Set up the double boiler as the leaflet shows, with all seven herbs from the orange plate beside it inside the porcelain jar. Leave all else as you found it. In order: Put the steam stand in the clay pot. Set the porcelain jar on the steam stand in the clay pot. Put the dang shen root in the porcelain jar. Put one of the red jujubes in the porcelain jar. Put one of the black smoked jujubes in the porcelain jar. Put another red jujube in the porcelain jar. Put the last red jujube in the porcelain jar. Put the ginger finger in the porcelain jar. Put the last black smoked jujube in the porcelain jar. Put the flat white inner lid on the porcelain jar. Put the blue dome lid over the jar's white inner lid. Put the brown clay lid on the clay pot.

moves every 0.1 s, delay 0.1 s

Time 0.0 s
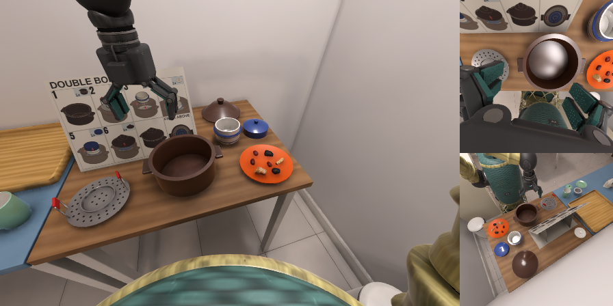C544 R450555340500600500600500501112e559464299 E499544

hold
Re503504506
Re508510515
Re511514521
Re511516523
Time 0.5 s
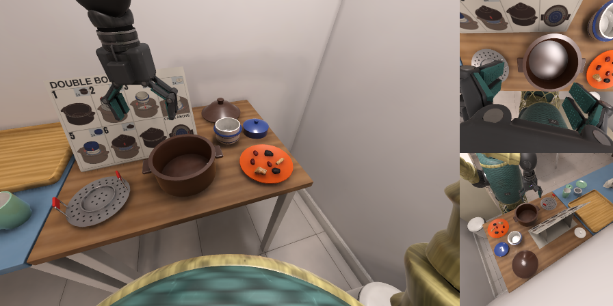C544 R450555340500600500600500501112e562467304 E499544

Re511517523
Re510517523
R499501499e507517521
R493505495500501500500e498510513
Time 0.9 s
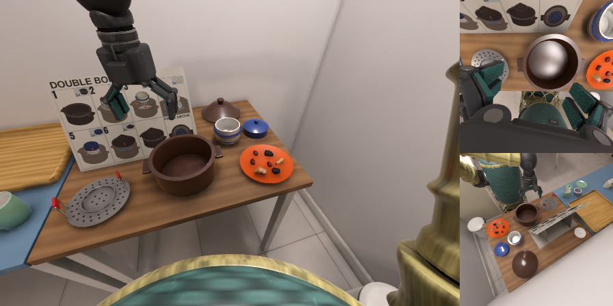C544 R450556340500600500600500501112e566474314 E499544

R485509489500502500500e487502505
R474515482500503500500e475498500
R468520477500503500500e467497498
R465522475500504500500e462498497
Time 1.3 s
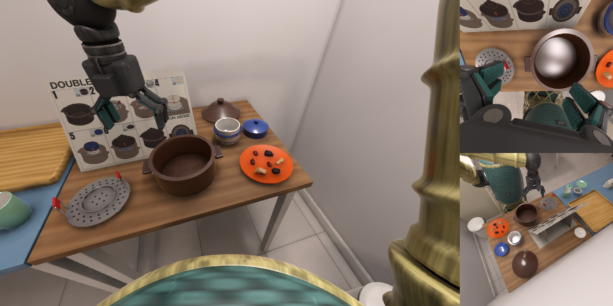C544 R438563332500600500600500496112e556475315 E499544

R464522474500504500500e461499496
R464522474500504501500e461500495
R464522474500504501500e460501494
R464522474500504501500e460502493
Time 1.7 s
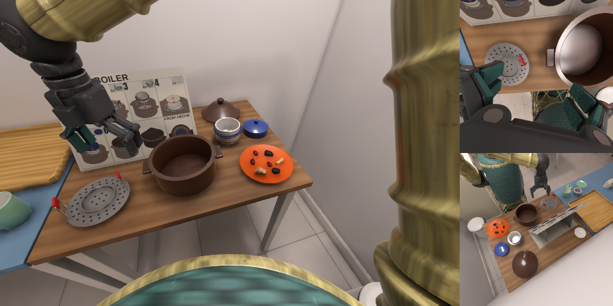C544 R425571322500600500600500491112e539474313 E499544

R464523474500504500500e461508499
R464522475500504501500e462510501
R466522476500504501500e462508496
R470519478500503501500e466506493
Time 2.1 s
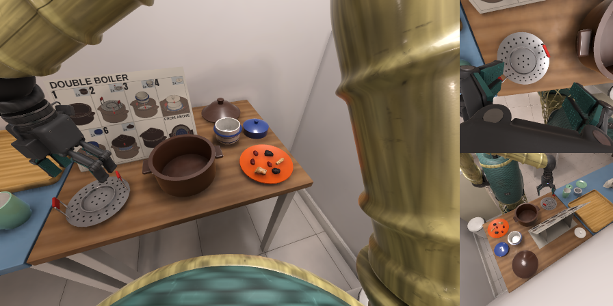C544 R408583310501600500599500484112e521477311 E499544

R475516481500503501500e473511500
R485509490e487513509
R494504497e496511511
Re500506507
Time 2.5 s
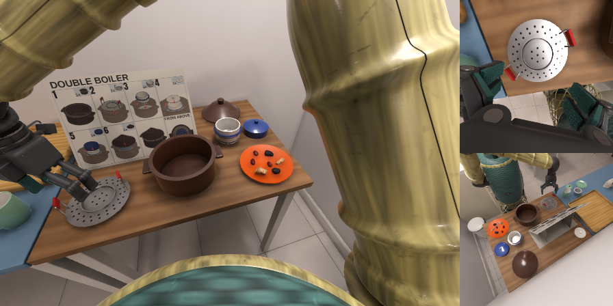C544 R402586306500600500598500482112e514482313 E499544

hold
R500500499
hold
hold
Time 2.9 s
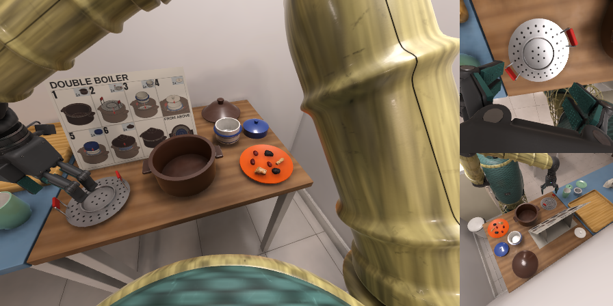C544 R402586306500600500598500482112e514482314 E499544

hold
R500504508
R500510515
R500518521
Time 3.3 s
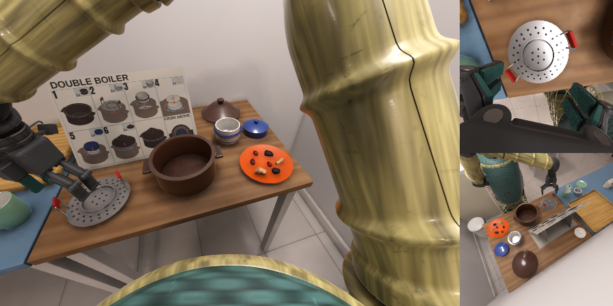C544 R402588309500600500598500482112e514483315 E499544

R500525521e495515514
R500530514e493516513
R500533507500500500500e490513508
R500533501e490515509
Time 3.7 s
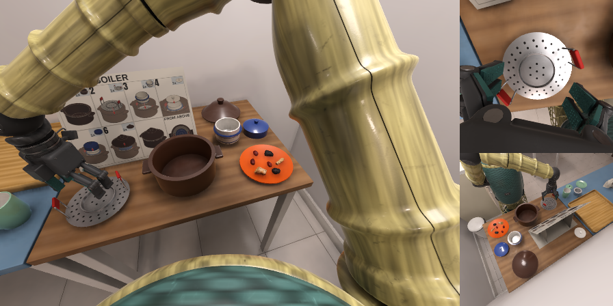C544 R402600315500600500598500482112e511489320 E499544

R500531500e494522518
R501524500e497520517
R501515500500500500500e497510508
R500506499e497503501
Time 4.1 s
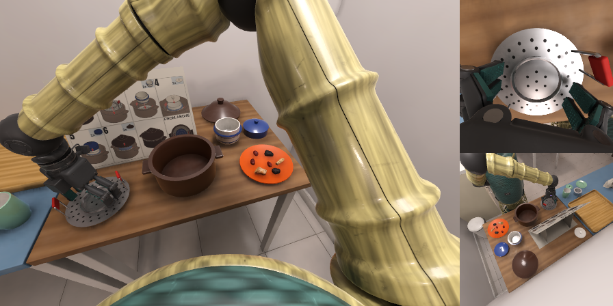C544 R402611315500600500598500482112e509497325 E499544

hold
R500500500
R500500500500500500469
hold
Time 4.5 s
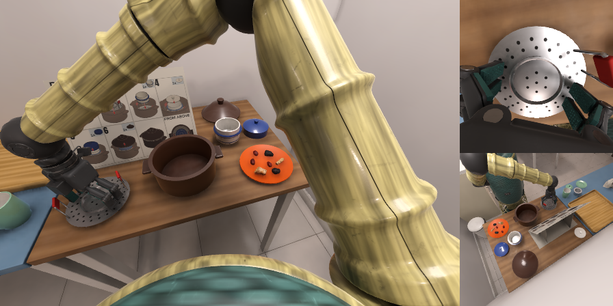C544 R402611315500600500598500482107e509497326 E499544

hold
hold
hold
hold
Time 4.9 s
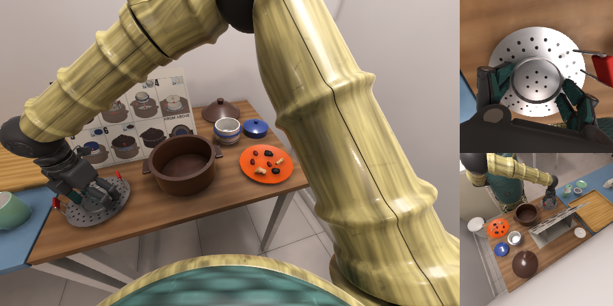C544 R402611315500600500598500482090e509497325 E499544

hold
hold
R500492500500501500500
R502479500500502500500
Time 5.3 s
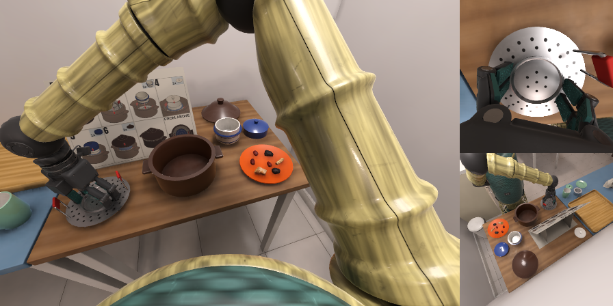C544 R402610315500600500598500482090e509496325 E499544

R507464502500504500500e518484495
R514455504500505500500e526481495
R523455509500506500500e534480495
R530460511500506500500e538481496
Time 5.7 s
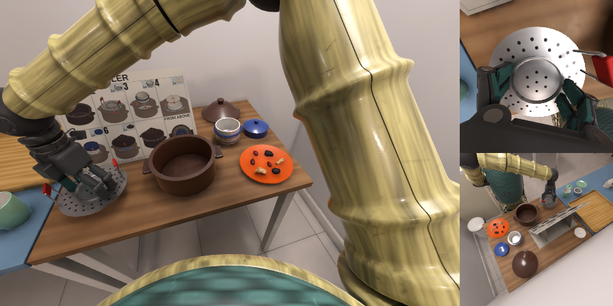C544 R408593317500600500597500475090e520488322 E499544

R536467514500506500500e541483498
R540473516500507499500e543485498
R543479518499507499500e545488498
R545483519499506499500e546491498
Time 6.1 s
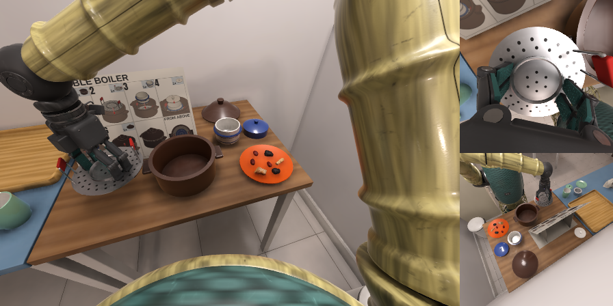C544 R424581324500600500594500465090e538482321 E499544

R547488521500506499500e546493498
R547492521500506500500e545495498
R547497521500506500500e544497499
R547502521500506499500e542500499
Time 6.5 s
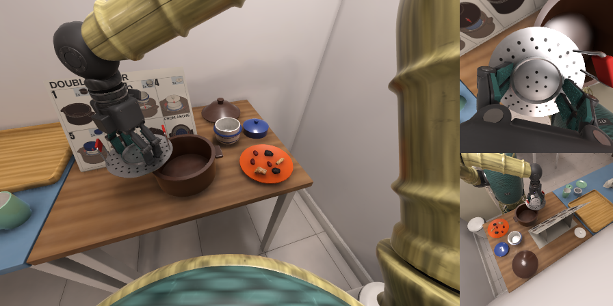C544 R447577334499600500590501456090e559480321 E499544

R545508520500506499500e538503499
R541513518500506499500e533504500
R529518513500505499500e521504502
R516520508500504499500e508505504
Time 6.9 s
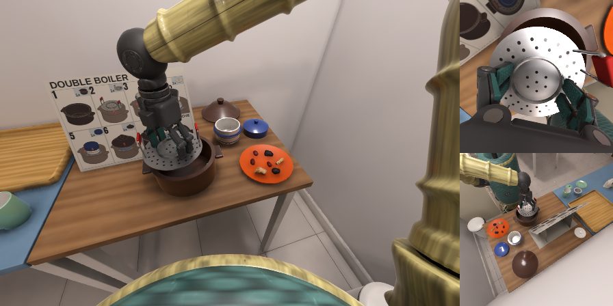C544 R462584340500600500586500449090e572481321 E499544

R506516503
R501507501
hold
hold
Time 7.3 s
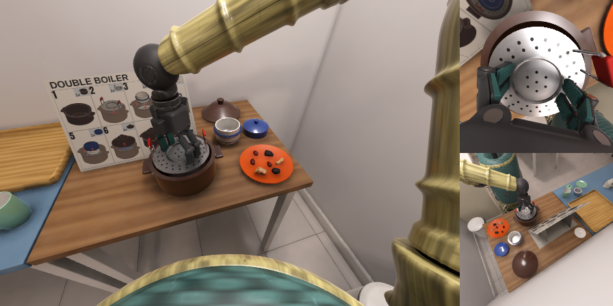C544 R463587341500600500585499448090e573482322 E499544

hold
R500505501
R501512502
R500522502e495507508
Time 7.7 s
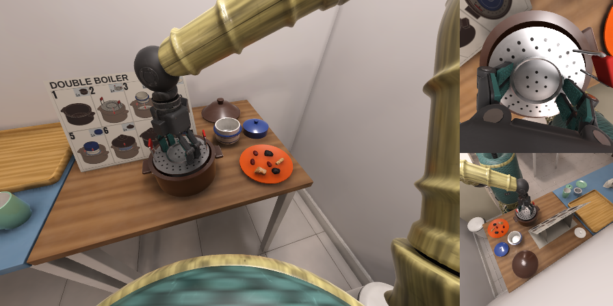C544 R463590342501600500586499448090e572483323 E499544

R500530501e492509511
R500535500e490510511
R499534499e489509510
R500526499e491507508
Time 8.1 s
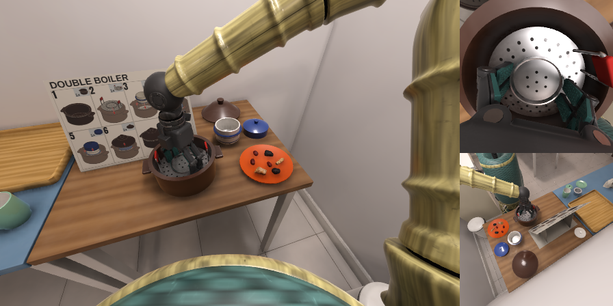C544 R463603342501600500585499448090e568487327 E499544

R500518499500500501512e494505506
R500509500e497503503
Re499501501
R500500500
